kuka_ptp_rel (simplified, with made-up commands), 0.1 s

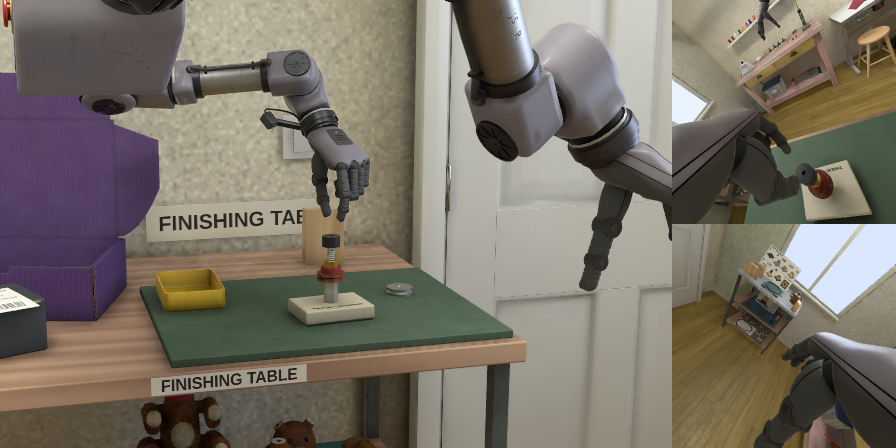R joints -45 118 120 16 -27 104, 487 -386 271, 0 0 -100, 100 0 0, 96, tips 15 -12 123, 26 105 124, 5 106 125, -16 106 122, -40 102 103. L joints -5 60 111 90 -71 -53, 402 391 193, 1 -2 -100, -37 93 -2, 17, tips 15 -24 124, 23 -70 125, 5 -43 74, -11 -40 65, -27 -38 59. Torso joints 787. Base. Camera -78 -1260 524, 27 94 -20, 96 -28 0

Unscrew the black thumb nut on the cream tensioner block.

L: PTP_REL {A1 3.71, A2 -3.50, A3 -2.53, A4 -0.68, A5 -7.78, A6 -5.89}
L: GRIP(23.5)
